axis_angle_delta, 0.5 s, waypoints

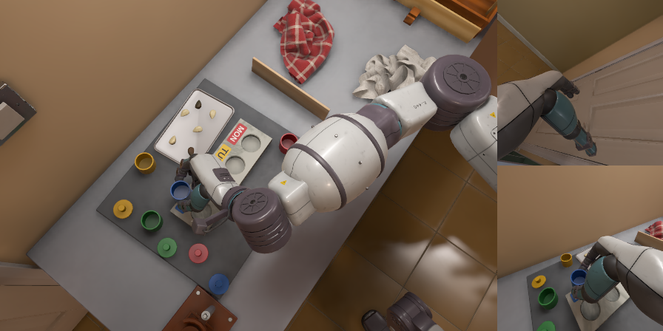R 775 235 84, 28 48 -83, 87 -50 0, 21, tips 21 29 153, 22 86 155, 9 54 83. L 493 657 439, 92 36 -18, 40 -81 43, 119, tips 21 13 152, 30 -130 154, 6 -130 154. Base. Camera 551 271 870, 22 -22 -95, -62 -78 4

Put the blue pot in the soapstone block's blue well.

right position: -5.0 -1.1 -0.8; rotation: 0.02 0.02 1.00 19.9; gripper: 0.6; thumb: 0.1 1.2 -0.2; index: 0.1 -1.2 -0.2; middle: 0.0 0.1 -0.4
left position: 0.0 0.0 0.0; rotation: 0.05 0.42 0.91 0.1
base: 0.0 -0.1 0.0
